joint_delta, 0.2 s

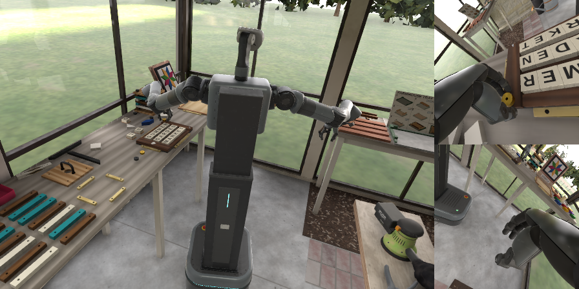R joints -2 73 5 65 108 -92 -100, 371 -617 937, -1 -2 -100, 28 96 -2, 44, tips 17 17 124, 26 77 125, 6 77 124, -13 40 67. L joints 23 52 -4 62 86 -94 -92, 513 480 895, -1 1 -100, -14 99 1, 35, tips 17 -21 123, 26 -73 125, 6 -73 125, -13 -40 66. Torso joints 746. Base. Camera -1212 63 1744, 86 1 -51, 6 -100 8

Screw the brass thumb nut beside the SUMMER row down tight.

R503499498497499499499499t500500500i500500500m500500500r500500499 L364496579660466649758500t500500500i500500500m500500500r500500500 B500500500
